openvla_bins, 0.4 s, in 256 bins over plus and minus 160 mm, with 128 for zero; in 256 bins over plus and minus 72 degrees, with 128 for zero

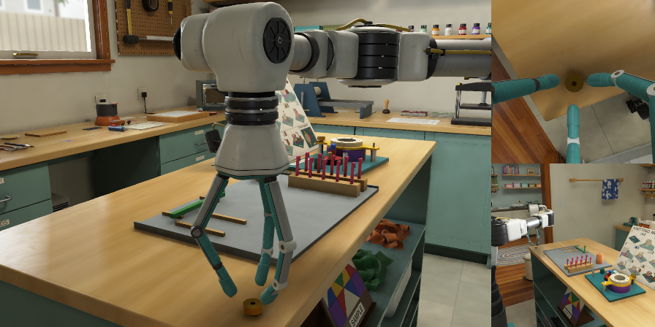R 8 151 552, 1 98 22, 99 -3 11, 38, tips 0 -25 199, 22 13 199, -22 13 199. Camera 311, -1 -97 -23

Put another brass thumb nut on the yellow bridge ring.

129 129 129 128 128 128 55 128 128 128 128 128 128 128 128 128
